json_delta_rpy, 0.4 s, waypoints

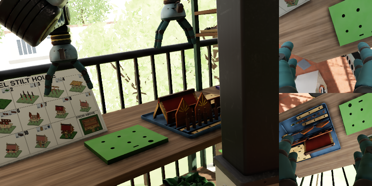R 411 15 339, 0 0 -100, 0 100 0, 112, tips 19 -66 131, 19 66 131, -19 66 131, -19 -66 131. L 332 401 245, 0 0 -100, 0 -100 0, 112, tips 19 66 131, 19 -66 131, -19 -66 131, -19 66 131. Base. Camera -537 330 398, 96 -17 -23, -20 -97 -11

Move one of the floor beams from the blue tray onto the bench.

{"right": {"position": {"x": 0.2, "y": 2.8, "z": -103.4}, "rotation": {"roll": -0.1, "pitch": -0.1, "yaw": 0.0}}, "left": {"position": {"x": 0.7, "y": 2.3, "z": -104.0}, "rotation": {"roll": -0.1, "pitch": -0.1, "yaw": 0.0}}}
